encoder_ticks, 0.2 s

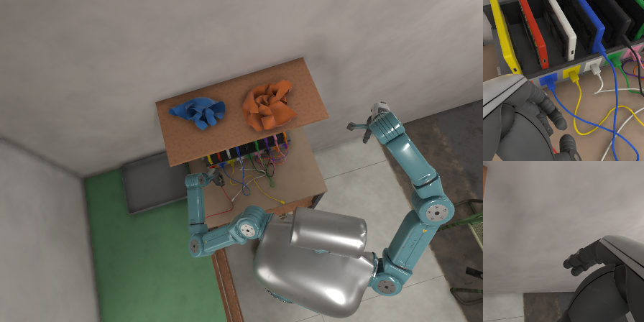R joints 136 6 -80 61 -90 102 -125, 473 -23 654, 0 0 -100, 100 0 0, 96, tips 15 -12 123, 21 106 124, 4 106 125. L joints -38 32 53 110 72 -81 29, 216 490 124, 1 -65 -76, -68 -56 48, 2, tips 18 -35 107, 19 -60 108, 6 -44 74. Torso joints 407. Base. Camera -89 114 1653, 27 21 -94, 39 -92 -9
3597,2120,1138,2745,1024,3210,630,96,15,-12,123,21,106,124,4,106,125,1619,2415,2648,3303,2863,1124,2382,2,18,-35,107,19,-60,108,6,-44,74,407,0,0,2048

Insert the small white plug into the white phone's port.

3597,2119,1138,2744,1024,3210,629,96,15,-12,123,21,106,124,4,106,125,1600,2402,2662,3292,2921,1154,2159,2,18,-34,107,19,-60,108,6,-43,75,407,0,0,2048
